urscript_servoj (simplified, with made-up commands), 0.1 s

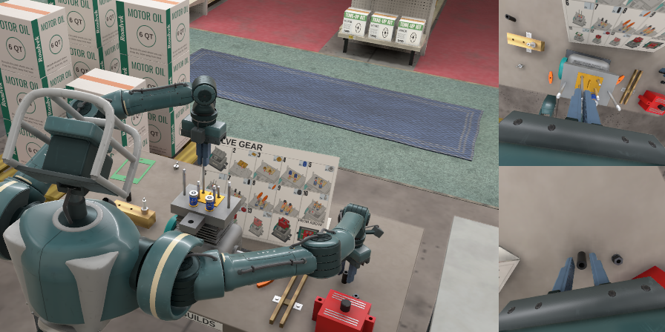R joints 93 55 -114 58 -77 73 -149, 531 -491 30, 0 0 -100, -50 -86 0, 29. L joints 120 -5 -95 55 119 -101 62, 469 -68 327, -1 0 -100, 0 -100 0, 5. Torso joints 284. Base. Camera -722 -667 1165, 79 31 -54, 39 -92 5
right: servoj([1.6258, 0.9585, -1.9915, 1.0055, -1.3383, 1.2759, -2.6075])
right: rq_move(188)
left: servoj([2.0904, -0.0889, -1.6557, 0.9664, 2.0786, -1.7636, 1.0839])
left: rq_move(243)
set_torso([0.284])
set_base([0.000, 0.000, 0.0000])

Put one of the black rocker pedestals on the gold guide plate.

left: servoj([2.0858, -0.0849, -1.6571, 0.9777, 2.0756, -1.7559, 1.0888])
left: rq_move(254)
